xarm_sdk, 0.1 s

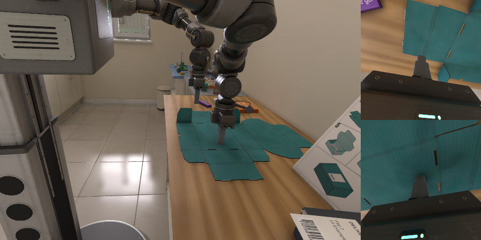R 499 32 15, 0 -1 -100, -11 -99 1, 0. L 483 322 76, 0 0 -100, -11 -99 0, 0. Base. Camera 211 -578 366, 20 90 -39, 98 -19 5
right.set_servo_cartesian([499.3, 32.1, 14.9, 179.6, 0.0, -6.4])
right.set_gripper_position(0)
left.set_servo_cartesian([482.7, 322.4, 76.2, 179.9, 0.0, -6.3])
left.set_gripper_position(0)
base.move(0.0, 0.0, 0.0)

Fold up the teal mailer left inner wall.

right.set_servo_cartesian([500.2, 33.7, 7.7, 179.9, 0.1, -6.4])
left.set_servo_cartesian([509.0, 368.9, 59.0, 180.0, -0.1, -6.2])
left.set_gripper_position(3)
